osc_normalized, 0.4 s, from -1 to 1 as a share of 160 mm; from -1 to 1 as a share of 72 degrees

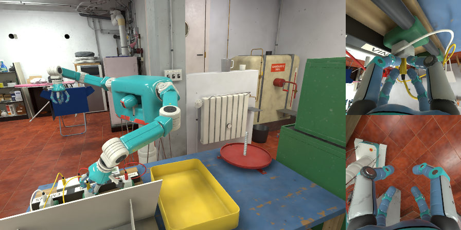R 377 -435 288, 0 0 -100, -54 -84 0, 48, tips 0 -31 123, 31 0 123, 0 30 123, -30 0 123. L 614 356 103, 24 -58 -78, 44 78 -45, 23, tips 0 17 122, 14 0 121, 0 -19 122, -19 0 122. Base. Camera 877 995 569, -74 -61 -30, -63 78 -3

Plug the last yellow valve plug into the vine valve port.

[0.000, 0.000, 0.000, 0.000, 0.000, 0.000, 0.24, 0.000, 0.000, 0.000, 0.000, 0.000, 0.000, 0.000, 0.000, 0.000, 0.000, 0.000, 0.000, -0.001, 0.011, 0.019, 0.000, 0.000, 0.000, 0.45, 0.000, 0.000, 0.000, 0.000, 0.000, 0.000, 0.000, -0.005, -0.001, 0.001, 0.000, -0.001, 0.000, 0.000, 0.000]
